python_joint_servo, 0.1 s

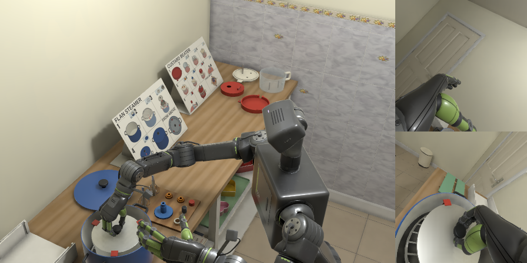R joints 71 21 -56 78 60 -75 8, 610 -57 149, 0 -1 -100, 79 61 -1, 16, tips 15 28 124, 23 63 125, 5 55 125, -10 43 56, -22 42 51. L joints 44 39 19 118 78 -68 74, 464 266 499, 33 -94 0, -92 -32 -24, 96, tips 15 12 123, 21 -106 124, 4 -106 125, -13 -107 122, -28 -104 102. Torso joints 441. Base. Camera 516 1124 1400, -13 -80 -58, -99 16 1
right.servo_j([1.234, 0.373, -0.972, 1.356, 1.040, -1.301, 0.137])
right.gripper.move(0.016)
right.move_thumb(0.015, 0.028, 0.124)
right.move_index(0.023, 0.063, 0.125)
right.move_middle(0.005, 0.055, 0.125)
right.move_ring(-0.010, 0.043, 0.056)
right.move_little(-0.022, 0.042, 0.051)
left.servo_j([0.773, 0.685, 0.325, 2.053, 1.361, -1.194, 1.295])
left.gripper.move(0.096)
left.move_thumb(0.015, 0.012, 0.123)
left.move_index(0.021, -0.106, 0.124)
left.move_middle(0.004, -0.106, 0.125)
left.move_ring(-0.013, -0.107, 0.122)
left.move_little(-0.028, -0.104, 0.102)
torso.move(0.441)
base.move(0.000, 0.000, 0.000)

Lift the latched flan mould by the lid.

right.servo_j([1.211, 0.377, -0.978, 1.359, 1.029, -1.278, 0.137])
right.gripper.move(0.001)
right.move_thumb(0.017, 0.048, 0.118)
right.move_index(0.022, 0.050, 0.120)
right.move_middle(0.005, 0.049, 0.122)
right.move_ring(-0.010, 0.043, 0.055)
right.move_little(-0.021, 0.041, 0.051)
left.servo_j([0.773, 0.686, 0.326, 2.053, 1.361, -1.195, 1.296])
